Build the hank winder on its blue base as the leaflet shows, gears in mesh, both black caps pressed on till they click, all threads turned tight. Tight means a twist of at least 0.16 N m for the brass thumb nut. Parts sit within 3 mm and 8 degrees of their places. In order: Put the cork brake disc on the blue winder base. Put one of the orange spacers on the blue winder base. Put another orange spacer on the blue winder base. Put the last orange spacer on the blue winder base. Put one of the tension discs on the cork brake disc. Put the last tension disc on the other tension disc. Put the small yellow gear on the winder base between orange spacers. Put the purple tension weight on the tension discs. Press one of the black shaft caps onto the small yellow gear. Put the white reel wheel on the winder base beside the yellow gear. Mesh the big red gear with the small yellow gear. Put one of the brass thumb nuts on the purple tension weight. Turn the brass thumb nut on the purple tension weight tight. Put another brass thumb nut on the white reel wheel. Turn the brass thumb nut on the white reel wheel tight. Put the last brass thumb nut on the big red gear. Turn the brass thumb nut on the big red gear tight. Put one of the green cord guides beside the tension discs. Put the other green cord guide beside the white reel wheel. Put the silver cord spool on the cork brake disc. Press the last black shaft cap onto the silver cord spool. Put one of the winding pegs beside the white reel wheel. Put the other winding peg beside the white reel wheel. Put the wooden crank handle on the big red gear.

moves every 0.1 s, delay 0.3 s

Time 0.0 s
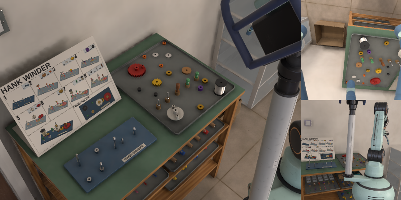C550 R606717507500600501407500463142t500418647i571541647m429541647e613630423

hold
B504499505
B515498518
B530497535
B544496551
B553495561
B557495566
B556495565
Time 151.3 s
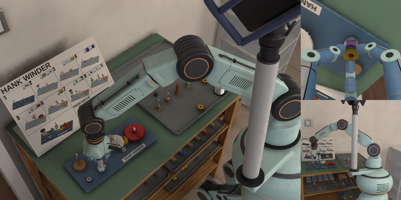C550 R453776411500600500421500439021t500482646i516509646m484509646e526670432

R500500500500559501500
R500500500500559500500
R499501500500560500500
R500501500500559500500
R500501500501559500500i488493494m512493494
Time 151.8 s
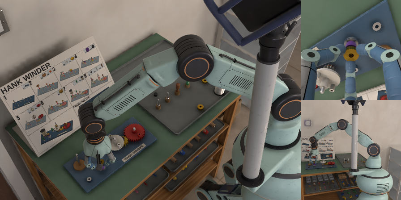C550 R454776410500600500410500543021t500482646i516509646m484509646e526670432

R500501500501558500500
R500501500500559500500
R500501501500560500500
R500501501501559500500
R500501500501559500500
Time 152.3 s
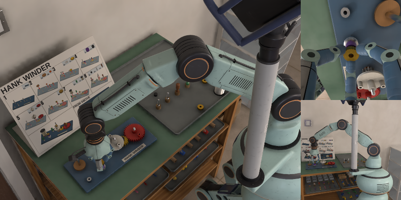C550 R453776410500600500486500599021t500482646i516509646m484509646e526670432

R500501500501555500500
R500501501500535500500
R500501501500513500500
hold
hold
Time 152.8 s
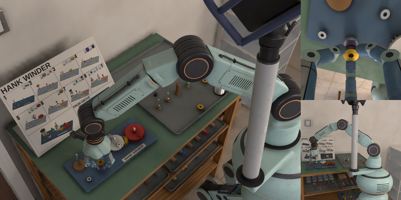C550 R453777410500600500585500553021t500482646i516509646m484509646e526670432

R500501500500497500500t500508497i491495496m509494496
R500501500500492500500t500503499i497498499m503498499
R500500501500472500500t500499500i501500500m499501500
R500501500500452500500t500497500i503501500m498502500
R500501500500442500500t500496500i504502500m497503500
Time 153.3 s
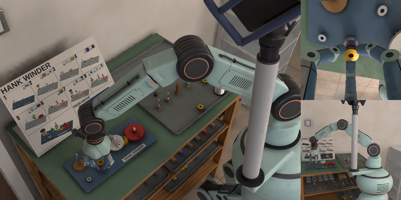C550 R453777410500600500586500551021t500482646i516509646m484509646e526670432

R500500500500440500500i503501500
R500499500500440500500t500498500
R500499500500440499500t500498500i501501500
R500500500499440499500
R500500500499440500500m499500500
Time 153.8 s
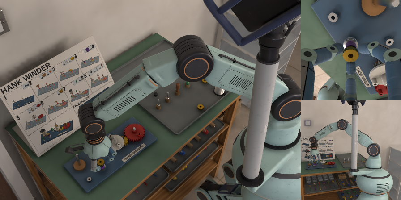C550 R453777411500600500511500599030t500477647i520511646m480511646e526670432

R500500500499441500500
R500500500500440500500
R500500500500440500500
R500500500500440500500
R500500500500441500500
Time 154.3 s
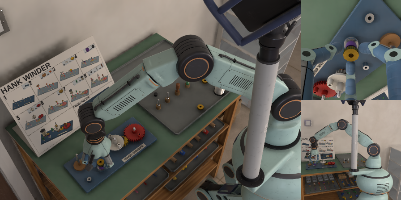C550 R453777411500600500416500554032t500476647i521512646m479512646e526670432

R500500500500440499500m500501500
R500499500500440499500
R500500500499441500500
R500500500499441500500
R500500500500440500500
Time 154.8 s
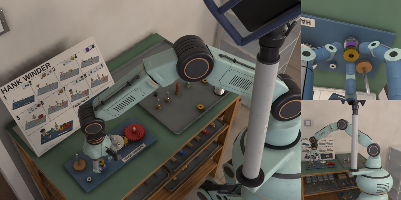C550 R454777411500600500415500447033t500476647i521512646m479512647e526670431

R500500500500440500500
R500500500500441500500
R500499500500441500500
R500499500500440500500
R500500500500439500500
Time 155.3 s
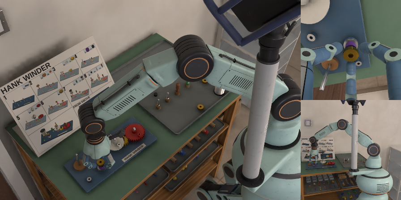C550 R453777411500600500498500400033t500476647i521512646m479513647e526670432

R500500500500440500500
R500500500500440499500
R500500500500444499500
R500500500499466500500
R500500500499487500500
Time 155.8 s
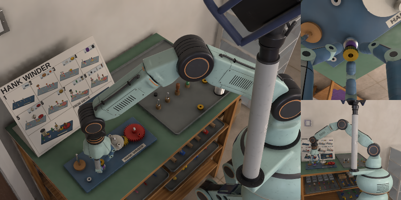C550 R453776411500600500594500465033t500476647i521512646m479513647e526670432

hold
hold
R500500500500502500500t500505500i496498500m504497500
R500500500500504500500
R500500500500505500500t500505500m504497500
